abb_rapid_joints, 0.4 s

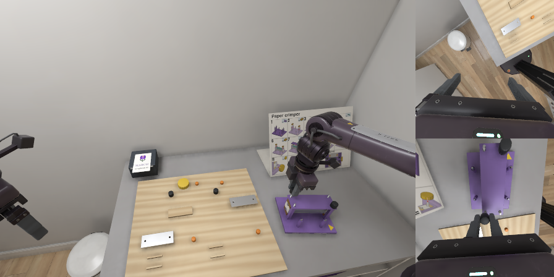R joints 66 75 -78 88 -78 -6 -153, 440 -462 141, 0 0 -100, -96 27 0, 21. L joints 145 46 -139 111 -73 31 98, 453 270 351, 0 0 -100, -71 -70 0, 110. Torso joints 878. Base. Camera 136 -29 739, 73 -25 -64, -32 -95 0
T_ROB_R: MoveAbsJ [66.2,75.2,-77.9,88.1,-78.5,-5.7,-152.9], vmax, fine, tool0;
T_ROB_R: g_MoveTo 20.9;
T_ROB_L: MoveAbsJ [144.7,46.3,-139.1,110.9,-73.1,30.7,97.8], vmax, fine, tool0;
T_ROB_L: g_MoveTo 110.0;
Set_torso [877.7];
Set_base [0.0,0.0,0.0];

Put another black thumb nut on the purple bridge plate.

T_ROB_R: MoveAbsJ [65.4,75.1,-78.3,88.0,-77.3,-5.9,-152.9], vmax, fine, tool0;
T_ROB_R: g_MoveTo 11.8;
Set_base [0.1,0.2,0.0];
